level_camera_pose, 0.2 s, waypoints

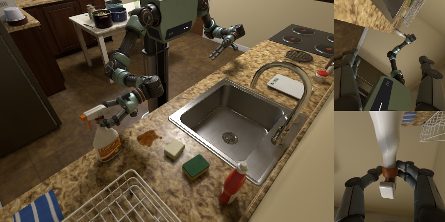R -242 481 461, -79 16 -59, 60 3 -80, 25, tips 0 -21 144, 12 21 145, -12 22 146. L 309 535 1090, -69 26 -68, 19 -84 -51, 126, tips 0 75 145, 12 -74 147, -12 -74 147. Camera 1608, -1 69 72, 100 1 0
R439620365421516441560503420025t500500500i500500500m500500500 L577634523431526432519416449126t500500500i500500500m500500500

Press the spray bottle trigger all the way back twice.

R440621365421516441560503420011t500507498i500495499m500494498
